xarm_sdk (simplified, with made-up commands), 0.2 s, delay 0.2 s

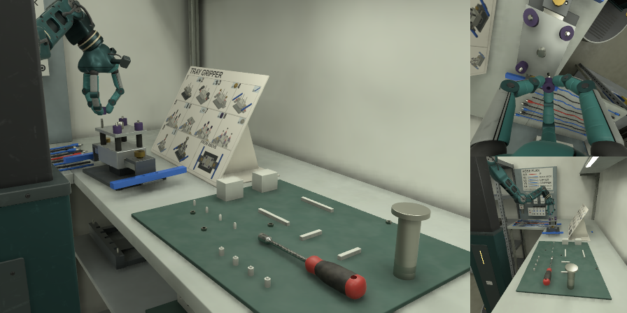R 455 -345 179, 0 0 -100, 5 100 0, 15, tips 0 -16 152, 14 8 152, -13 8 152. Base. Camera -711 -3 361, 81 -52 -26, -54 -84 0
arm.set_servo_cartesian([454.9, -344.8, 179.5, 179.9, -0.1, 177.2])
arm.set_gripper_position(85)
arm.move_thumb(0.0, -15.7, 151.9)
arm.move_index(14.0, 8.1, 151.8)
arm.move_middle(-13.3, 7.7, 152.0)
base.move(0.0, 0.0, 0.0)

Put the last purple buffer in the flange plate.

arm.set_servo_cartesian([454.3, -344.5, 165.2, 180.1, 0.3, 177.1])
arm.set_gripper_position(0)
arm.move_thumb(0.0, -5.8, 147.5)
arm.move_index(2.0, 1.1, 144.9)
arm.move_middle(-0.4, -1.2, 144.2)
base.move(-0.2, 0.0, 0.0)
